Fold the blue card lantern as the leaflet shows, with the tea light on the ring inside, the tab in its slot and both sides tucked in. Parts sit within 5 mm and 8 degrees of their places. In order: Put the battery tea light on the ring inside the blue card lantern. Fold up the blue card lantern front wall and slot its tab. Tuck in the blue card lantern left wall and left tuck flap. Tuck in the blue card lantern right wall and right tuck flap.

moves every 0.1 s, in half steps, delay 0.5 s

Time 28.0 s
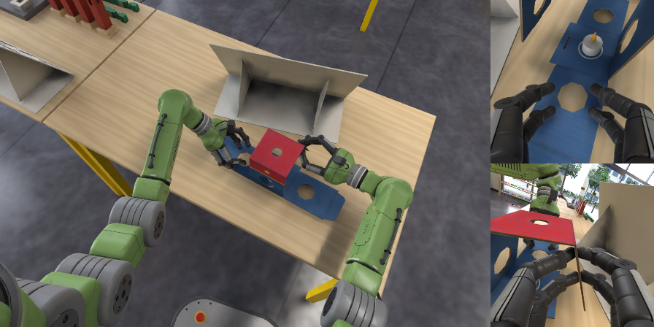C563 R539683357422517560553467578000t518499643i518512644m482517643r482504641e549659254 L497704366565574485477500403046t518531646i518469647m482469646r482531647e443660300

Lm500497502
R497498503
hold
R497500503499498502500 Lr500496500
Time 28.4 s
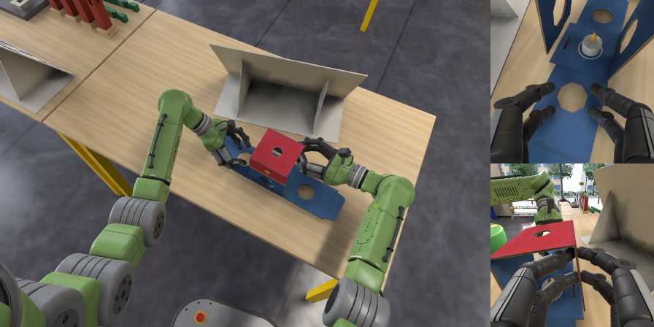C563 R537683355418519555555499583000t518499643i518512644m482517643r482504641e550657255 L497704366565574485477500403046t518531646i518469647m482468646r482531646e443660300

R496502501493498506500 Lm500496501
R496504501490500509500
R496506501489500511500
R496504501492500508500t501517489i500475486r500515491
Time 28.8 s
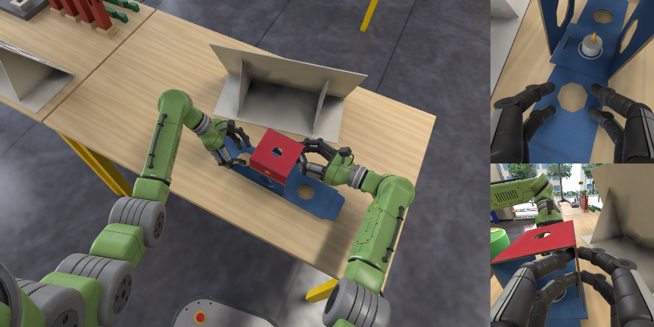C563 R537683355418519554556502583000t518499643i518512644m482517643r482504641e550657255 L497704366565574485477500403046t518531646i518469647m482469647r482531647e443660300

hold
R496500501499500502500 Lm500496500
hold
Lm500497500
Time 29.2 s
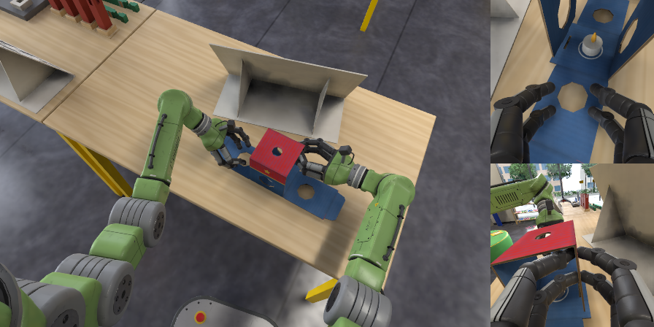C563 R537683354418519553555508583000t518499643i518512644m482517643r482504641e550656256 L497704366565574485477501403046t518531646i518469647m482469647r482531647e443660299

hold
R499504502
R499508504
R499512504 Lm500498501
